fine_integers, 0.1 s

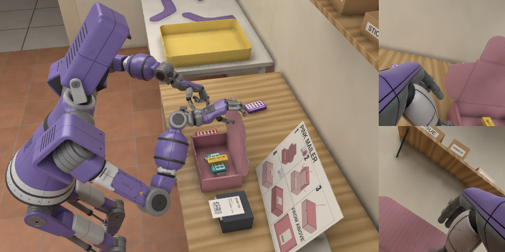R 623 -15 1092, 83 0 -56, 56 0 83, 46, tips 15 16 124, 21 78 126, 4 78 125, -12 78 122. L 531 200 970, 17 -74 -66, -98 -20 -3, 26, tips 15 -19 124, 16 -76 126, 6 -43 74, -10 -40 66. Base. Camera 295 -1002 1985, 11 73 -68, 99 -16 -1
62318,-1532,109176,16333,16356,8645,4643,1510,1610,12419,2092,7754,12564,409,7752,12489,-1239,7780,12174,53065,19986,96968,19031,-15815,8927,2584,1523,-1871,12431,1554,-7575,12579,601,-4335,7400,-979,-4032,6611,0,0,0

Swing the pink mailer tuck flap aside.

62537,-1394,109166,16304,16398,8693,4649,1517,1581,12401,2090,7722,12612,408,7754,12485,-1242,7743,12170,53064,20283,97035,19160,-15294,8928,2586,1511,-1883,12432,1553,-7555,12581,600,-4372,7359,-979,-3990,6533,9,23,-2
